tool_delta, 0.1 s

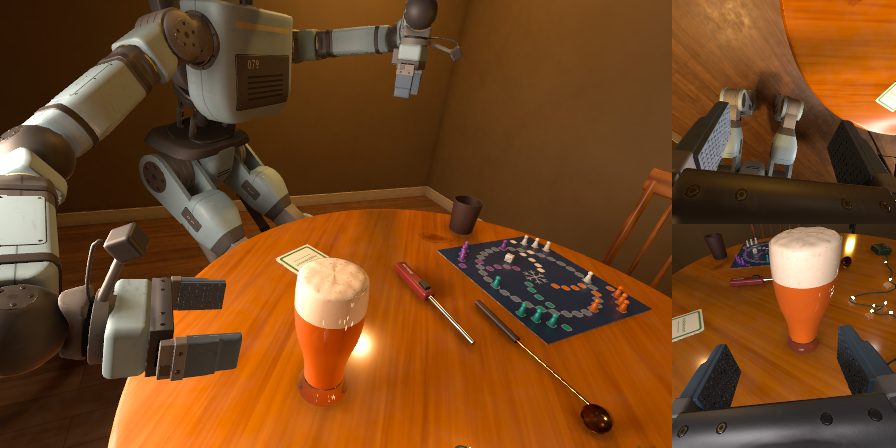R -106 284 290, 90 22 39, 41 -9 -91, 94. L 189 87 931, 0 100 0, -39 0 -92, 94. Camera 409, 4 46 89, 100 -9 0

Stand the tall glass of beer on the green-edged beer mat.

R501514504491518509500 L500500500
